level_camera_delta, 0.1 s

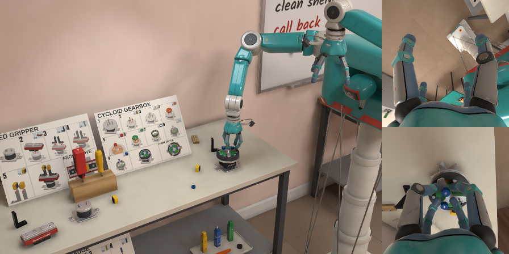R 179 1045 1862, 0 100 0, -63 0 -77, 29, tips 0 -21 123, 21 0 123, 0 21 123, -22 0 123. L 453 544 1433, 0 100 0, -53 0 85, 126, tips 0 73 123, 73 0 123, 0 -73 123, -73 0 123. Base. Camera 1151, -1 45 89, 100 1 0

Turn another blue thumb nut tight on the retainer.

R500503499500488500501t500500500i500500500m500500500r501500500 L500500500
